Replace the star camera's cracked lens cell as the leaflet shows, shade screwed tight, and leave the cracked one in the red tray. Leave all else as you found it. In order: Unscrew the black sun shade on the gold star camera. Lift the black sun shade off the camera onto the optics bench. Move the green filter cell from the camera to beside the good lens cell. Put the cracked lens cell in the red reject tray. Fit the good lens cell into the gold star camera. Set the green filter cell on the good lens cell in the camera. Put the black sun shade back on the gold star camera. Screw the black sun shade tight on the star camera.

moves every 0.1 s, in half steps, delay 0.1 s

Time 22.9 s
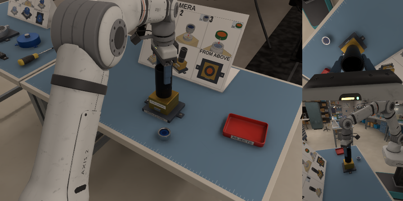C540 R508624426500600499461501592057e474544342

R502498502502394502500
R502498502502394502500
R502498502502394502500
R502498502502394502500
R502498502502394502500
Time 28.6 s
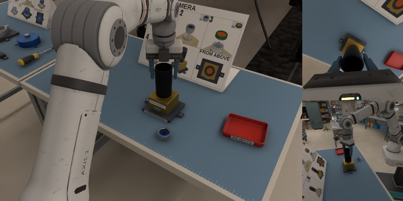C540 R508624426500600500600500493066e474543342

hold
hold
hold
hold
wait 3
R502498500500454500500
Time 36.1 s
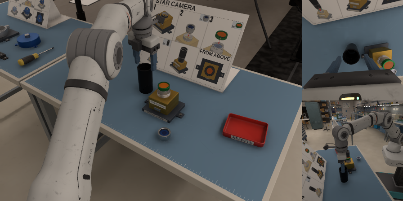C540 R494630454505600505573499432071e469564363

R528486456523508475495
R529494452525508473500
R529496450525508473497
R529498452525508475500
R529498452525508475500
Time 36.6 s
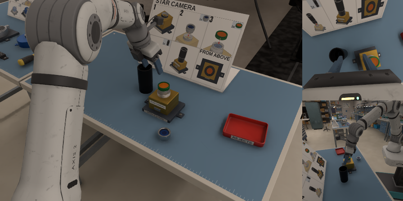C540 R501627442530592525568498427063e464543344

R529498450523508473500
R527496452523508473500
R524496457521506477500
R520496463519506481500
R517496473513506485500
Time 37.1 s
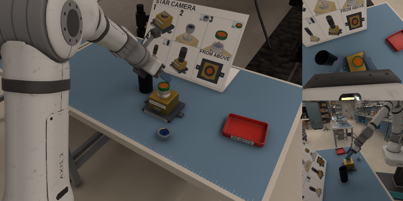C540 R508626430551576541563499422063e460533330

R511496483509504489500
R506498492
hold
hold
R500514500
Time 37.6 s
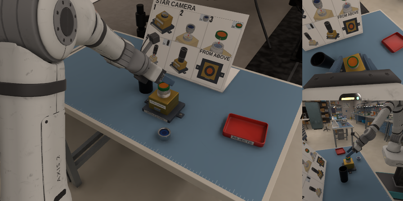C540 R510625427557570544561500421063e460531327

R498526500
R498530502
R500526500
R500516500
hold
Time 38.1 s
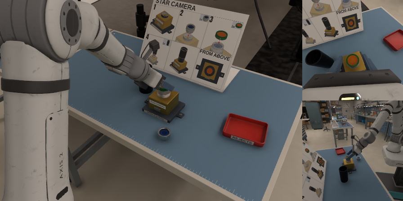C540 R510631427557570544561500421063e460533330

hold
R500498500500500500467
hold
hold
hold
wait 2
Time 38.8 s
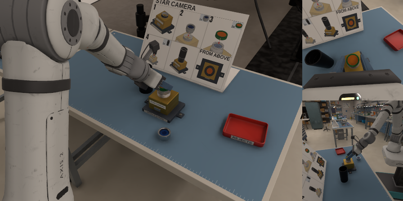C540 R510632427557570544561500421049e460533330

hold
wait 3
R500490500
R498480496
R483478479500498500500
R464486460500496500500
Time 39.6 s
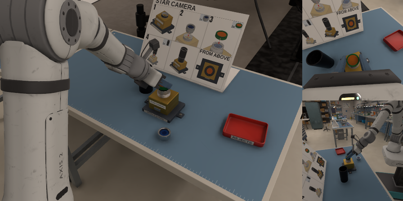C540 R509630427557570544561500421041e460532329

R451508445500496500500
R448532439500496500500
R451554443500496500500
R457564448500496500500
R466572462498496500500
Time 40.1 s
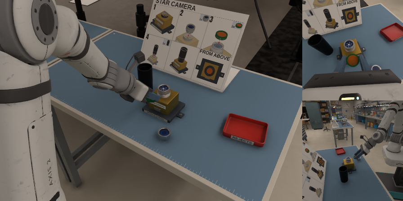C540 R497635413555569546564500423041e455528321

R476572473498496500500
R487564487
R496548494500498502500
R500534496
R500522498
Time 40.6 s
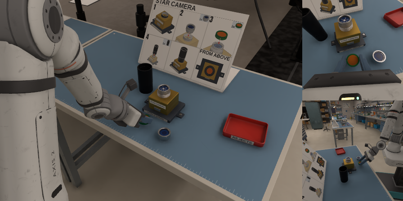C540 R491652407553570548567500426041e454532330

R500512500
R500504500500500498519
R500500500
hold
hold
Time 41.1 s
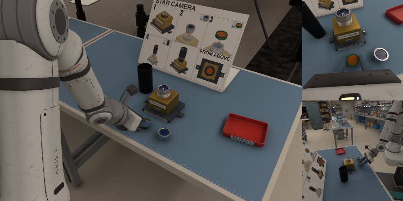C540 R491655407554570548567500426041e455534333

hold
hold
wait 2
R500488500
R502474502
R511456513500502500500
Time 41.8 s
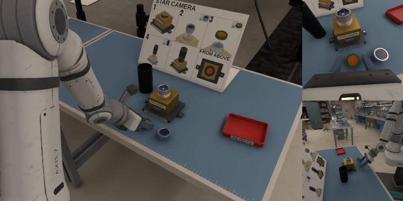C540 R491654407554570548567500426060e455533332

R524442527500504500503
R536434542500504500500
R547430553502504500500
R551434559502506500500
R549444557500506500500
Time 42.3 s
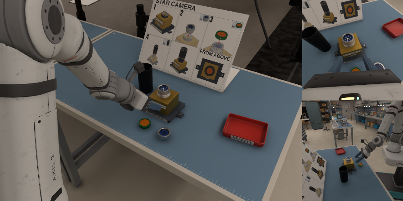C540 R499639416555569546564500424063e456530326

R545464550500504500500
R536484540
R519506523500502498500
R504522508
R498524500
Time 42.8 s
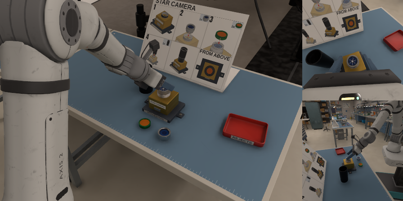C540 R510632427557569544561500421063e460533330

R500520498
R500510500
hold
hold
R500500498500500500467
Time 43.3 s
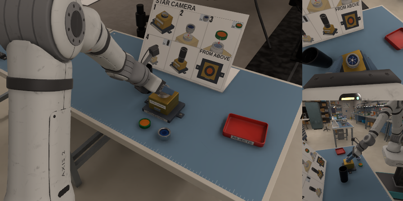C540 R510636427557569544561499421063e460534333

hold
R500500500
hold
hold
hold
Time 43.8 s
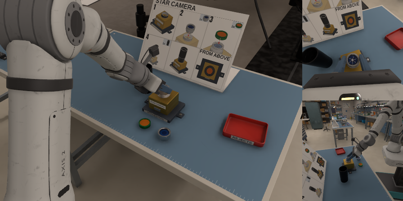C540 R510636427557569544561499421042e460534333

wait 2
R500496500
R500490500
R500482500
R504474498
R521468489502506500500
R545468477502510500500
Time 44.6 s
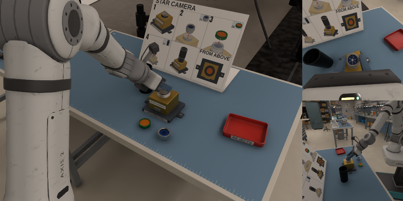C540 R510632427557569544561499421041e460533331

R572478464500514500500
R590490455500518500500
R595502451500518500500
R595508451500518500500
R595514451500518500500
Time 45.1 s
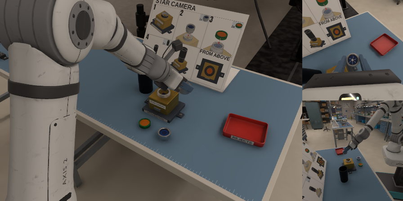C540 R529628417562569537550500413041e466531326

R595518451500518498500
R595520451498518498500
R593524451498518500500
R591528453500518500500
R590532453500518498500
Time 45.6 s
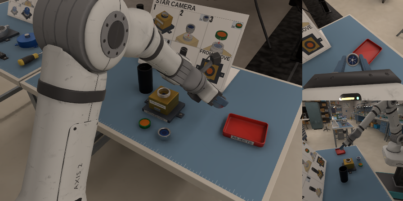C540 R553633404567569526537500407041e477534327

R578536458500516498500
R562536466500514500500
R541534478500512500500
R521528489
R508516496500504498500
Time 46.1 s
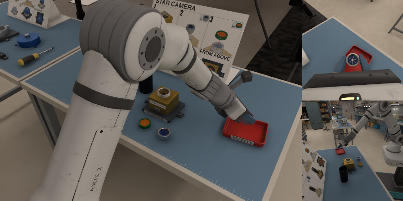C540 R574643393570569515521500402041e488541330

hold
R498500500500500500500
hold
R500500500
R500512500
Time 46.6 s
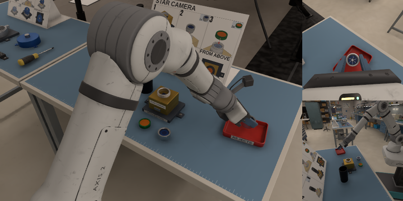C540 R575645392571569514520500402041e490542331

R500526500
R500532500
R500530498
R498520498
R500508500500500500515
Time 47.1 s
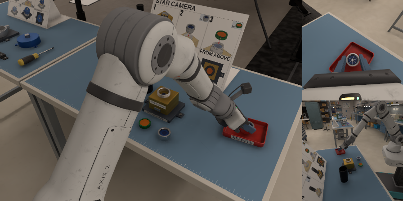C540 R575652392571569514520500402041e492545334

hold
R500500500
hold
hold
hold
R500488500
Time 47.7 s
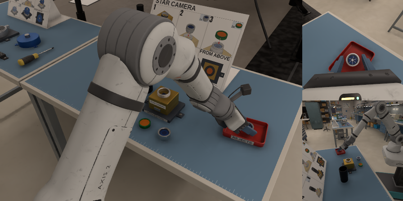C540 R575653392571569514520500402056e492545334

R494474500
R470460498500494500500
R440458497500488502503
R414470497500486502500
R400490496500484502500
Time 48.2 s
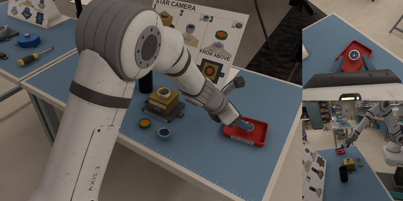C540 R566645392570569518526500403059e486540330

R394502496498484502500
R394506496498484502503
R394508496500484502500
R394510496500484502500
R393510494498484502500
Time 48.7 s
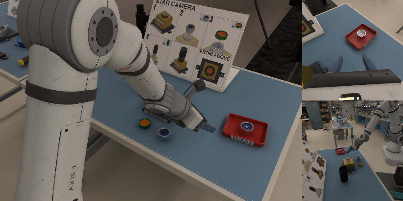C540 R537645391565570529540500408062e473532324

R395510494498484502500
R404506495500486502500
R418504497500488502500
R440502497498492502500
R460502498498494502500
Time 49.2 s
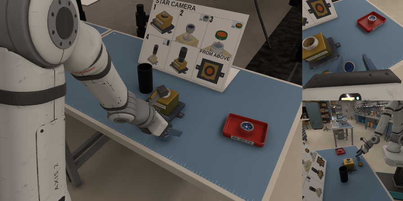C540 R512647390560571536552500414062e462528320

R480500501
R494500500
hold
hold
R498510504
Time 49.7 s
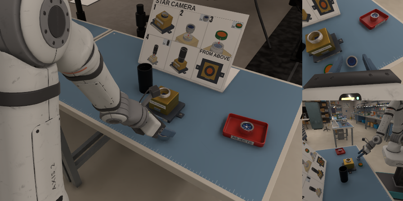C540 R508647391559572537553500415062e460527319

R496522508
R498530508
R500532502
R500520500
hold
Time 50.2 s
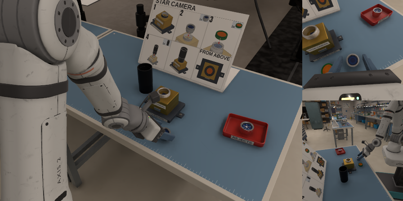C540 R508654392559572537553500415062e461530325

hold
R500500498500500500468
R500500500
hold
hold
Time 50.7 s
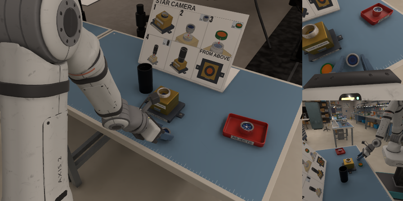C540 R508654392559572537553500415046e461531326

hold
hold
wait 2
R500482504500498500500
R501464510
R501446526500496500500
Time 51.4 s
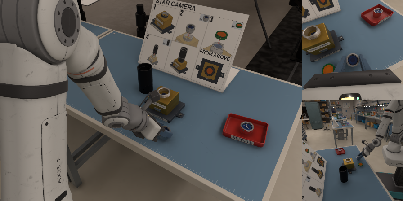C540 R508651393559572537554500416041e461530325

R501436546502494500500
R502436564500494500500
R504438578500494500500
R505448588502494500500
R503456588502494500500
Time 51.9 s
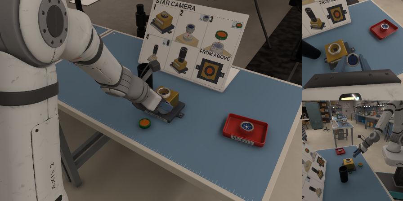C540 R509635408557572540558500418041e459528320

R503470582500494500500
R504484570500494500500
R503500550
R502510528
R501508512
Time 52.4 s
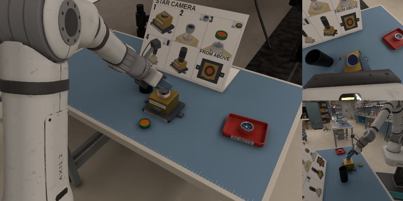C540 R510631426555572542561500421041e460532329

hold
R500500500500498500500
hold
hold
R500508498
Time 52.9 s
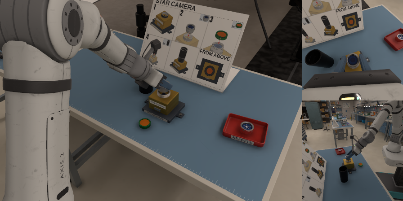C540 R510632427555572543561500421041e461533330

R500516498
R500520500
R500520500
R500512500
hold
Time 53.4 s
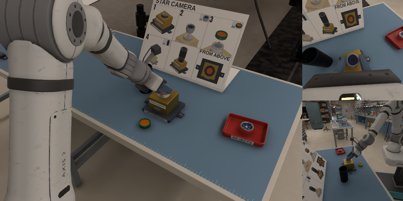C540 R510636427555572543562500421041e461534332

hold
R500502500500500500517
hold
hold
hold
hold
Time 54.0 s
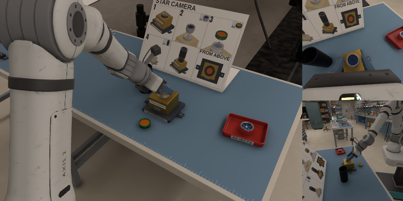C540 R510636427555572543562500421058e461534333

hold
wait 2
R500486500
R496476494
R476482473502498500500
R455500448502496498504
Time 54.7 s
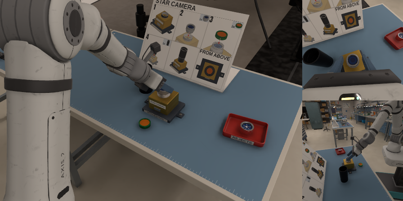C540 R509633426555572543562500421058e461533331

R442522435500494498500
R440540433500494498500
R449552441502494498500
R457552452
R472544468500498500500
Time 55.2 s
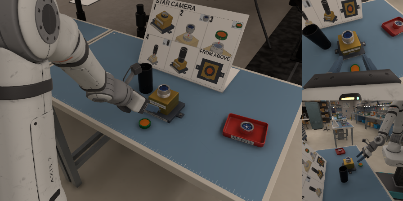C540 R494642410554570547566500425062e455529324

R485534483500498500500
R496520492500498500500
hold
hold
hold
hold
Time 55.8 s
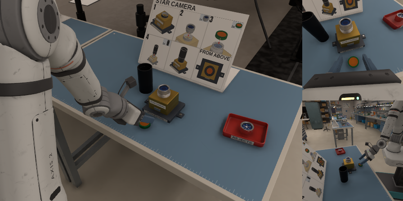C540 R491648407553569548567500426062e454530327

R502516500
R502530500
R502534502
R500528500
R500516498
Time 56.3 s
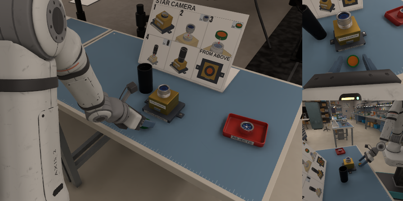C540 R492654407553569548567500426062e455533331

hold
R500500500
R500500500500500500468
hold
hold
hold
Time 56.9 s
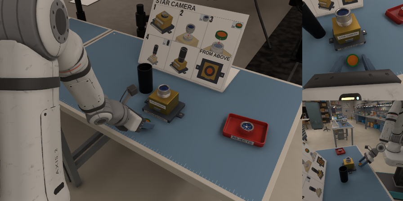C540 R491655407553569548567500426053e455534333

hold
hold
hold
hold
R500482500
R500460502500502500500
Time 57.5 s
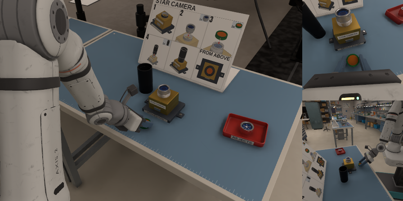C540 R492655407553569548567500426041e455534333

R504436506
R511420513500504500500
R521412525
R530414536500504500500
R543428552500504500500
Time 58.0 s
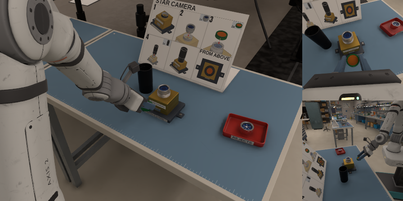C540 R495635411555570547565500424041e454528321

R554448561500504500500
R554474561500504500500
R547494553500504500500
R532508538
R519516521502502498500
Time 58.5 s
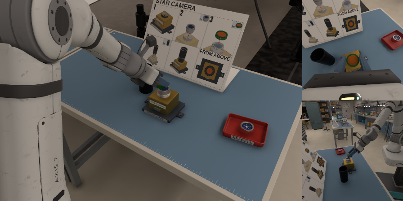C540 R508627425556570544562500421041e459530325

R508512508
hold
R500500500
hold
hold
R498506500
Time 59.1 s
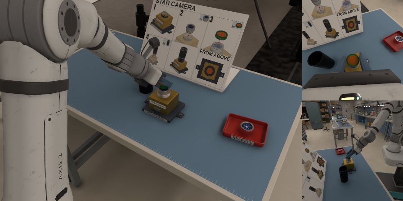C540 R510629427557569544561500421041e460532329

R498512500
R500514500
R500512498
R500508498
hold
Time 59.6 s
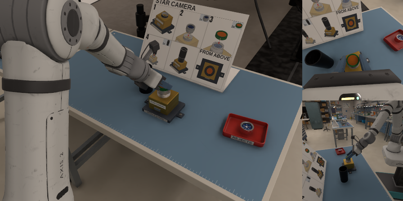C540 R510632427557569544561500421041e460533330

hold
R500502500500500500517
hold
hold
hold
hold
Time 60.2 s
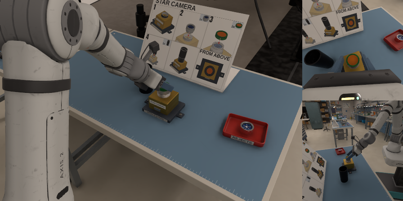C540 R510632427557569544561500421058e460533331

hold
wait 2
R500488500
R500474502498500502505
R495470510491498511500
R487472523483494517511
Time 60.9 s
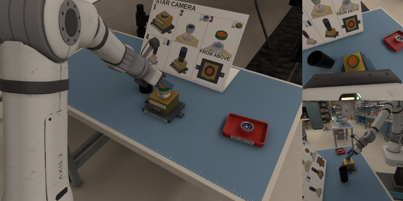C540 R510630427557570544561500421058e460532329

R480482535479492523500
R472492544475492525505
R471500548475492527500
R469504550475492527506
R471506548475492527500
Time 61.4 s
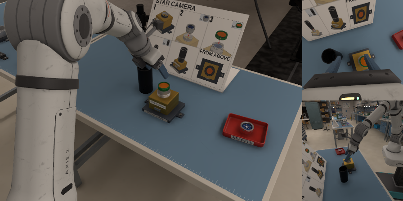C540 R504626437538587531566498425074e462536336

R469506548475492527500
R471504546475492525500
R471504546477492525500
R474502542479492523500
R478500535483494521500
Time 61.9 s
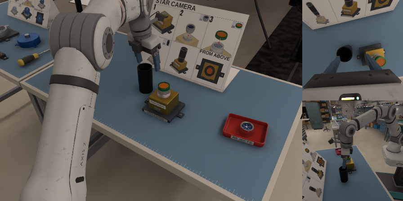C540 R495627451511599509572498431080e467552354

R483498525487496515500
R489498517491496511500
hold
hold
hold
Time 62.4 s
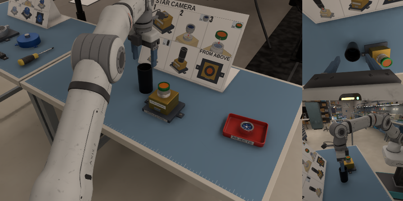C540 R492627456500600500575500433080e469568365

hold
R500518500
R500536500
R498554500
R498560500
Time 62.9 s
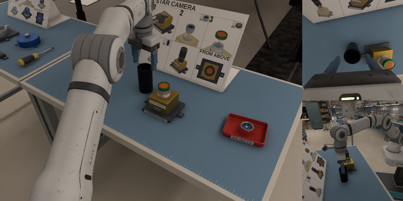C540 R492632456500600500574500433080e469568366

R500552500
R500536500
R500518498
hold
R500498500
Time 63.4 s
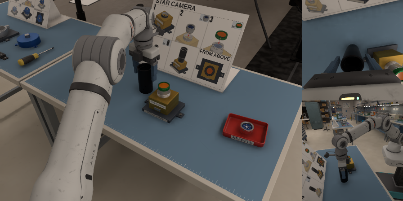C540 R492642456500600500575500433080e470569366

R500498500500500500466
hold
hold
hold
hold
hold
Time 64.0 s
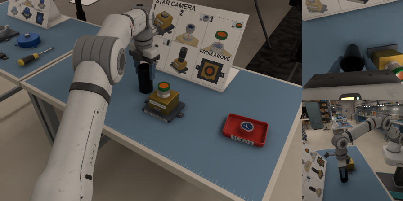C540 R492642456500600500575500433062e470569366

hold
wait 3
R502484498
R504466494
R507444486500498500500
R513428475500496500500
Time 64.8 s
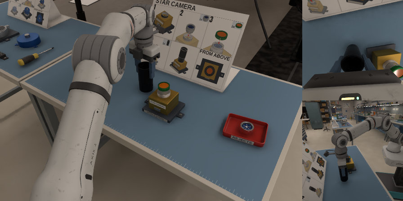C540 R493639455500600500575500433058e470568366

R520422463500496500500
R525422453500496500500
R531426444500496500500
R533432440500496500500
R534440434500496500500
